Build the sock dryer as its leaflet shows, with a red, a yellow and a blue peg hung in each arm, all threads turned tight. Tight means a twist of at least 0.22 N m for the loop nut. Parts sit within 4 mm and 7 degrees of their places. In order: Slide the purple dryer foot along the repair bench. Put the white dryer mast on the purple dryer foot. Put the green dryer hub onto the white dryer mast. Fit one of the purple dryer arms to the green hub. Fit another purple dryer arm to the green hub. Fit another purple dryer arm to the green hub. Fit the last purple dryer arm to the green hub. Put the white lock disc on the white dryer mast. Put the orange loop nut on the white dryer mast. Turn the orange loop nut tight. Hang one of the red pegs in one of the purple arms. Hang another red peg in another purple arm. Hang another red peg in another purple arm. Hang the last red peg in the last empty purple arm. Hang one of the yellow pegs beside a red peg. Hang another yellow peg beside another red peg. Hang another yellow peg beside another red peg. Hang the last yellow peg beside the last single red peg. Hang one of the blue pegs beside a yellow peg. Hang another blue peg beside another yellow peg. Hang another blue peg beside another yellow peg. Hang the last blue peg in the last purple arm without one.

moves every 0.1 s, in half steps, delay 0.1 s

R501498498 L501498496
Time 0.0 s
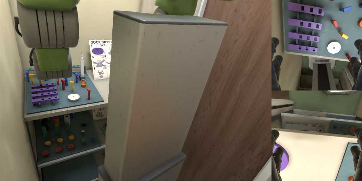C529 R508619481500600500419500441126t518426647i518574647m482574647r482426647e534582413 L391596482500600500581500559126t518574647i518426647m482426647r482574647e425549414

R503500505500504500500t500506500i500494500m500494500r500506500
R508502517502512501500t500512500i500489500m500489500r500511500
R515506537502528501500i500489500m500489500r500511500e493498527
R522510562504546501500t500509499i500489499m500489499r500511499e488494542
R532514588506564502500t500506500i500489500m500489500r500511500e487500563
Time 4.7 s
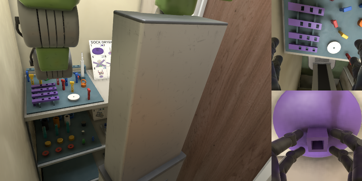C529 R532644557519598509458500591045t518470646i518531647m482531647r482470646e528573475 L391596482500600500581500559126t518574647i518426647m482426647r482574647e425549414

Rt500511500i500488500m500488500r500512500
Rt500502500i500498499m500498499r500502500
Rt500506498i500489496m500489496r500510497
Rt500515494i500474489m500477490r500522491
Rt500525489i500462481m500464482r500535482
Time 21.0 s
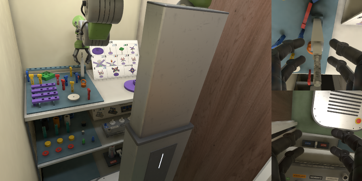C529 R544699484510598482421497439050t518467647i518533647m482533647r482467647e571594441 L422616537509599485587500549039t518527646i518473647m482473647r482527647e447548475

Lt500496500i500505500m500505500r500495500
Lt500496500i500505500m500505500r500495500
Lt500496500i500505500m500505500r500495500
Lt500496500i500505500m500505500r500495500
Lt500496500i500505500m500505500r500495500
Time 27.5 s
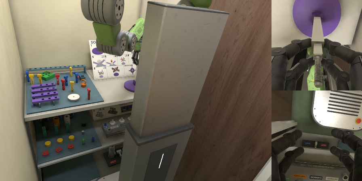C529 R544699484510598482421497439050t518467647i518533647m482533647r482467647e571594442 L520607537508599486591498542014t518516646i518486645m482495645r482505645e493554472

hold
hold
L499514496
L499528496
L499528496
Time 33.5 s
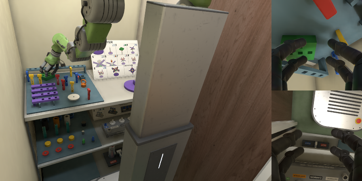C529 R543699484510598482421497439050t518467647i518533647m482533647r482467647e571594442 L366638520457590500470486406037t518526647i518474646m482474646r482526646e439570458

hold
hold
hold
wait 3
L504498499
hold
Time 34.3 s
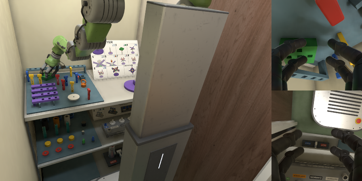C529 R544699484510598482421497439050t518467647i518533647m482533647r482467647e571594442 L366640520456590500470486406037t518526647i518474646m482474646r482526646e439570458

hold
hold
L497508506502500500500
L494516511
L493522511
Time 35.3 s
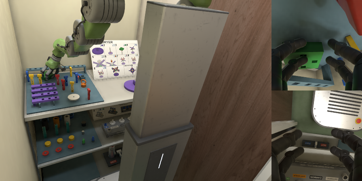C529 R544699484510598482421497439050t518467647i518533647m482533647r482467647e571594442 L365645523456590501470487406037t518526647i518474646m482476646r482526646e436565463

L505502495
L509502493498500498500m500497501
L516500488497500496500
L522498485495500493500m500497501
L531498480491502491500
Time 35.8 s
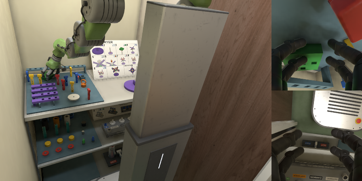C529 R544699484510598482421497439050t518467647i518533647m482533647r482467647e571594442 L368645521459591500470486406037t518526647i518474646m482474646r482526646e438568461

L537496477491502489500
L539496477492502487500m500498501
L537498479492502487500
L533498480491502489500
L529498482493502491500
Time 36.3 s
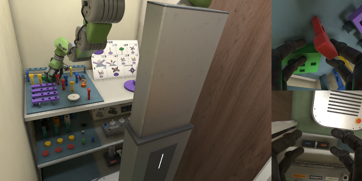C529 R544699484510598482421497439050t518467647i518533647m482533647r482467647e571594442 L376644516467594495467483407037t518526647i518474646m482473647r482526646e440571458

L522498487495502495500
L513498492495500495500
L507494495496500498500
L504486497m500499500
L502474498
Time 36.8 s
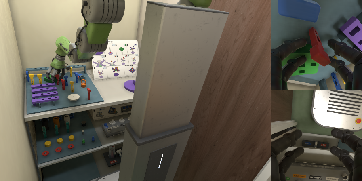C529 R544699484510598482421497439050t518467647i518533647m482533647r482467647e571594442 L380643514471595491465481408037t518526647i518474646m482473647r482526646e442572457

L500468498m500501499
L500476498
hold
hold
hold
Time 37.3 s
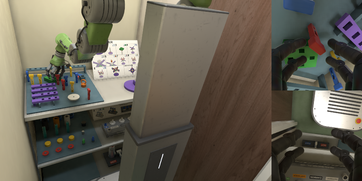C529 R544699484510598482421497439050t518467647i518533647m482533647r482467647e571594442 L380639514471595491465481408037t518526647i518474646m482474646r482526646e442572456

L500494502502500500500t500506500i500494500m500494500r500506500
L498488504504502501500t500511500i500489500m500489500r500512500
L495482505506502501500t500516500i500484500m500484500r500517500
L495480505506502501500t500518500i500482500m500482500r500519500
L493478509508504501500t500518500i500481500m500481500r500519500
L490476513510506501500
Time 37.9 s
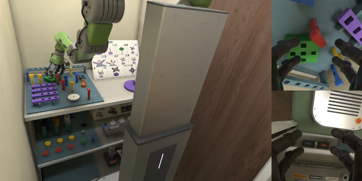C529 R544699484510598482421497439050t518467647i518533647m482533647r482467647e571594442 L379635516470595496464484408072t518545647i518457647m482457647r482544647e442572456

L488480517512506504500
L483486520514506504500
L483494520514508502500
L486500518514508502500
L488506515512506502500
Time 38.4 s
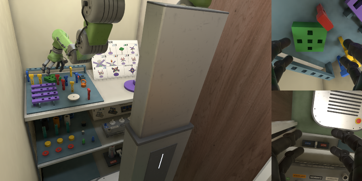C529 R544699484510598482421497439050t518467647i518533647m482533647r482467647e571594442 L374632521469595508458494409092t518554647i518446646m482446647r482554647e440572455

L490512513510504501500
L493518509508504501500
L495522505506504501500
L498522502
L500518502
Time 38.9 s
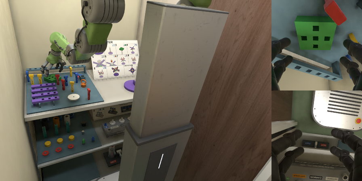C529 R544699484510598482421497439050t518467647i518533647m482533647r482467647e571594442 L372637525469594516455500411092t518554647i518446646m482446647r482554647e439572454

L500514500502500502500
L502510500
L502504498
hold
hold
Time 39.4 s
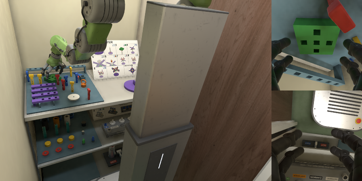C529 R544699484510598482421497439050t518467647i518533647m482533647r482467647e571594442 L372640525468593516455500411092t518554647i518446646m482446647r482554647e439573454

L502510498
L502524498
L502532498
L500528498
L502524498
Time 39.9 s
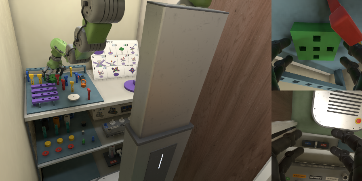C529 R544699484510598482421497439050t518467647i518533647m482533647r482467647e571594442 L372646525468593516455500411092t518554647i518446646m482446647r482554647e439572455

L502514498
L502506498
hold
hold
hold
hold
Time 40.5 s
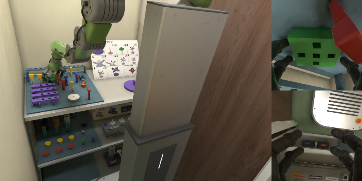C529 R544699484510598482421497439050t518467647i518533647m482533647r482467647e571594442 L372648525468593517455500411092t518554647i518446646m482446647r482554647e439572455

L500498498
hold
Li500500501
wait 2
L502498498
hold
Lt500497500i500501500m500503500r500497500
Lt500492500i500507500m500509500r500491500
Lt500489500i500511500m500511500r500489500
Lt500492500m500505500r500495500
L500498498t500501500i500504500
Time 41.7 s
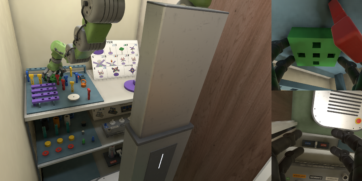C529 R544699484510598482421497439050t518467647i518533647m482533647r482467647e571594442 L372648525468593516455500411079t518546647i518452647m482453647r482546647e439572455

Lt500502500i500506500m500508500r500493500
Lt500489499i500523497m500525497r500475497
Lt500476497i500539492m500540491r500459491
Lt500472495i500543489m500544488r500454487
L502494498t500474496i500539491m500540490r500456489
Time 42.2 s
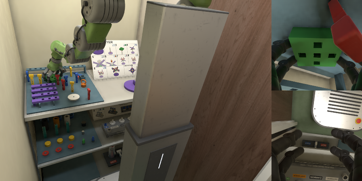C529 R544699484510598482421497439050t518467647i518533647m482533647r482467647e571594442 L372648525468593516455500411074t518546647i518456646m482456646r482546646e438572455

L502490498t500478497i500534493m500536492r500462491
L502488496t500482498i500530495m500532494r500466494
L503488494t500484499i500526496m500528496r500470495
L505492493t500486499i500524497m500526496r500472496
L505494493t500487499i500523497m500525497r500473496
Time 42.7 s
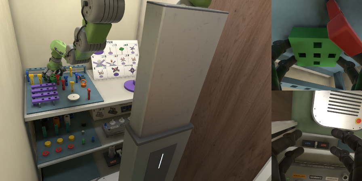C529 R544699484510598482421497439050t518467647i518533647m482533647r482467647e571594442 L372646524468593516455500411074t518546647i518456646m482456646r482546646e439573454

L505490495i500522497m500524497
L502478498
L502460498
L500440500
L504420499
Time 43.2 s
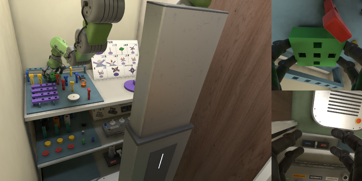C529 R544699484510598482421497439050t518467647i518533647m482533647r482467647e571594442 L372638524468593517455500411075t518546647i518456647m482456646r482546646e441574453

L510408499
L528404502500504500500
L548408504500508498500
L576422508498512498500
L599434511498514500500
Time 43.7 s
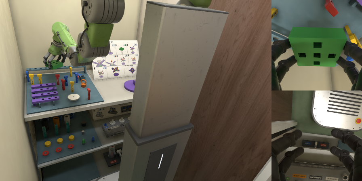C529 R544699484510598482421497439050t518467647i518533647m482533647r482467647e571594442 L382616525469593519450501413075t518546647i518456647m482456646r482546646e445574451

L618452511498516500500
L627464512500518500500
L633470513500520498500
L633472513498520498500
L631472515498520500500
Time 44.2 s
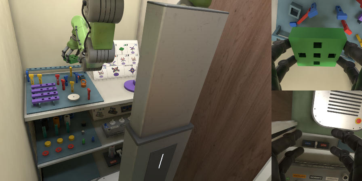C529 R544699484510598482421497439050t518467647i518533647m482533647r482467647e571594442 L414606528472593523437500422075t518546647i518456647m482456646r482546646e459578448

L631474515498520500500
L631472513498520498500
L629472513500520498500
L631472513500520498500
L632474511500520500500
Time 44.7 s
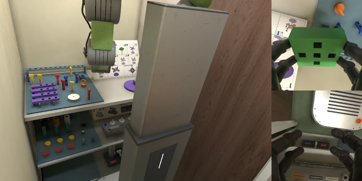C529 R544699484510598482421497439050t518467647i518533647m482533647r482467647e571594442 L448599532476593528424500435075t518546647i518456647m482456646r482546646e470577447

L631472513500520500500
L631472513498520498500
L627472512498520498500
L627472512500520498500
L628472510500520498500
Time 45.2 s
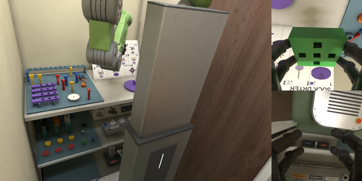C529 R544699484510598482421497439050t518467647i518533647m482533647r482467647e571594442 L482592536481593531414500449075t518546647i518456647m482456646r482546646e482573451

L628470510500520498500
L618474509500518498500
L604478509500516498500
L578488506500514500500
L556498503502510498500
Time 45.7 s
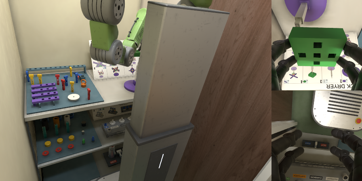C529 R544699484510598482421497439050t518467647i518533647m482533647r482467647e571594442 L511586539486593533407499463075t518546647i518456647m482456646r482546646e494567457

L528510500502506498500
L510512497
hold
hold
hold
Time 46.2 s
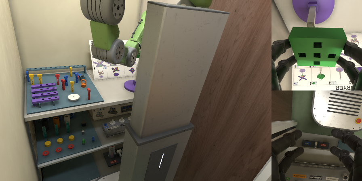C529 R544699484510598482421497439050t518467647i518533647m482533647r482467647e571594442 L515588539488593534406500465075t518546647i518456647m482456646r482546646e496568456

hold
hold
L497500496
hold
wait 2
L512502502500494500500
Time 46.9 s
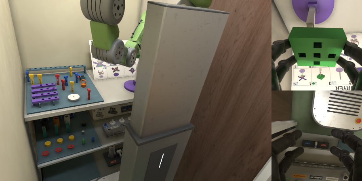C529 R544699484510598482421497439050t518467647i518533647m482533647r482467647e571594442 L515589539488593534406500465075t518546647i518456647m482456646r482546646e495569456

L523508507500490502500
L523508509502490502500
L515508506502492500500
L506508501
L501512496
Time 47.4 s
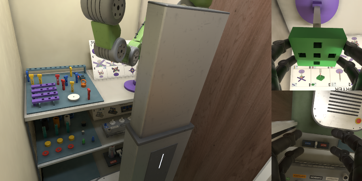C529 R544699484510598482421497439050t518467647i518533647m482533647r482467647e571594442 L519591541484593533409499459075t518546647i518456647m482456646r482546646e498568458

L497512496
L499512496
hold
L501502496
hold
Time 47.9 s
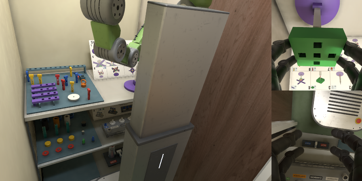C529 R544699484510598482421497439050t518467647i518533647m482533647r482467647e571594442 L519594541485593533409500459075t518546647i518456647m482456646r482546646e498569457

hold
L498506498
L498514498
L498520498
L499522496
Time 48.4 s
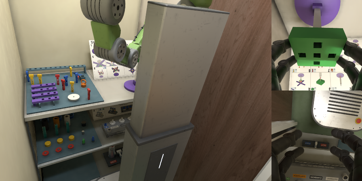C529 R544699484510598482421497439050t518467647i518533647m482533647r482467647e571594442 L519597541485593533409500459075t518546647i518456647m482456646r482546646e498570457

L501522496
L499520496
L498516498
L498514498
hold
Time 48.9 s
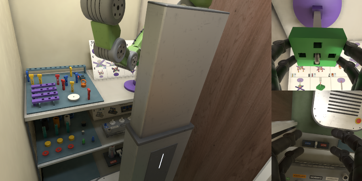C529 R544699484510598482421497439050t518467647i518533647m482533647r482467647e571594442 L519603541485593533409500459075t518546647i518456647m482456646r482546646e497573455

hold
hold
L499510496
L499522496
L499522496
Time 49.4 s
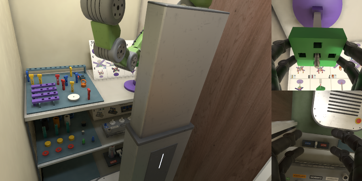C529 R544699484510598482421497439050t518467647i518533647m482533647r482467647e571594442 L519605541485593533409500459075t518546647i518456647m482456646r482546646e497574455

L500512498
L500504498500500500500
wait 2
Lt500493500i500512499m500513499r500486499
Lt500501500i500500501m500500501r500500501
Li500499500m500499500r500501500
Lt500502500i500499500m500499500r500501500
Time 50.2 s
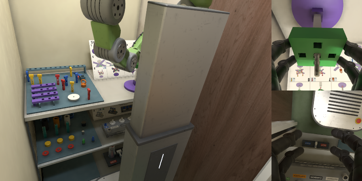C529 R544699484510598482421497439050t518467647i518533647m482533647r482467647e571594442 L519607541485593533409500459078t518548647i518454647m482454647r482548647e497574455

Lt500502500i500498500m500498500r500501500
Lt500503500i500498500m500498500r500502500
Lt500505500i500493500m500493500r500506500
Lt500504500i500494500m500494500r500505500
hold
Lr500501500
